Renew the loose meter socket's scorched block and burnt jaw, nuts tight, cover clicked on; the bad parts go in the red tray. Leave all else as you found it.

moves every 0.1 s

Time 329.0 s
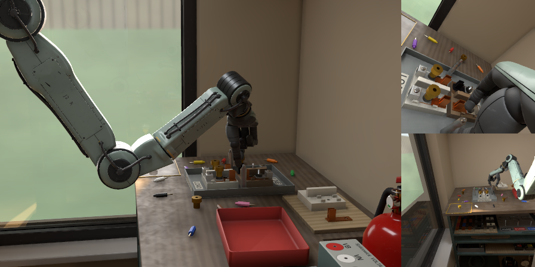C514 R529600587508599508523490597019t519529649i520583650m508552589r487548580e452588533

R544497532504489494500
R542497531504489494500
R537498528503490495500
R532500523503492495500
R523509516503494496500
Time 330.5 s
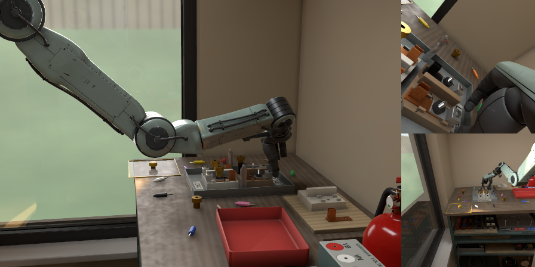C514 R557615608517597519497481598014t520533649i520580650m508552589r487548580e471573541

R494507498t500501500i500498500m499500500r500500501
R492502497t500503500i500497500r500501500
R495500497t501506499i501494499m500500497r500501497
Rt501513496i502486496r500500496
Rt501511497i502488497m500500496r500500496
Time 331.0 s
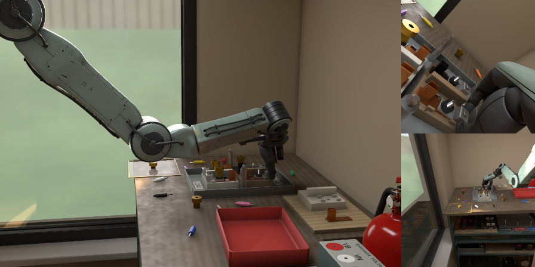C514 R554617607518596519497481598006t520539647i521576649m508552586r487549577e468575540

Rt500508498m500500496r500500497
Rt501509498m500500496r500500497
Rt502515496i503483495m500500496r500500497
R498500500t502516495i503482494m500500496r500501497
R498494500t501517495i503481494m500500496r500501497
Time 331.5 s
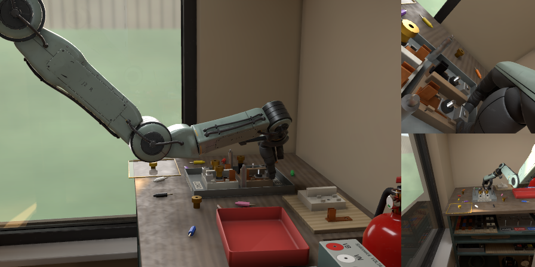C514 R554617607518596519497481598005t520540647i521575649m508552580r487549572e468575540

R499487500i503481494r500501497
R500483500t502515496i503484495m500501498r500501497
R499483500t501509498i501491498m500501498
R500486500t501507498i501493498m500501498r500501498
R500489500m500501499
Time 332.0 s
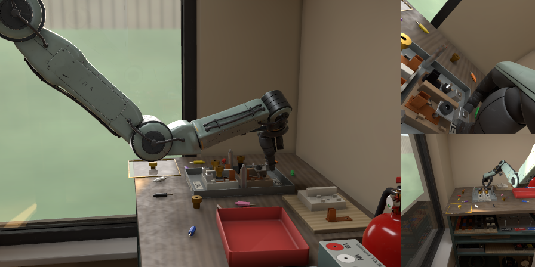C514 R554609607518597519497481598006t520539648i521575650m508553576r487551568e469575540

R500492497
R500495493
R500500486
R499504479
R498508468
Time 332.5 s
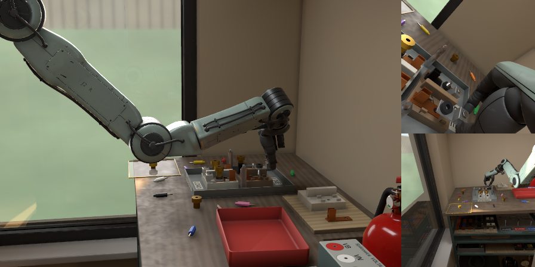C514 R554608601518597519497481598007t520538648i521575649m508554576r487551567e469576538

R498510459500500499500
R499511455
R499512454500499500500t501510497i501491497
R498510459500499500500t502512497i502489497
R498509467t501510498i501491498
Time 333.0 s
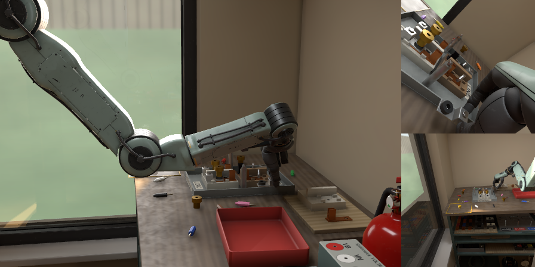C514 R553613579519596520496480598007t520539648i521575649m508554576r487551567e465581526

R499508478500500499500t502512497i502489497
R500508486t501507498i501492498
R500507492
R500506497
R500511500
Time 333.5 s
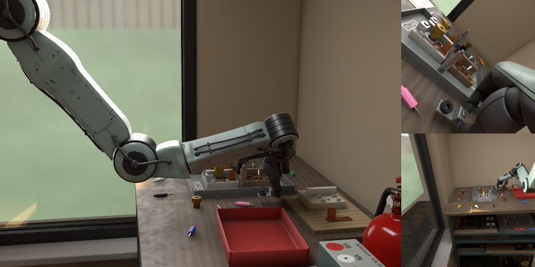C514 R553618570520596520496480598007t520539648i521575650m508554576r487551567e463582523

R500515501
R500515500
R500512500
R500506500
hold
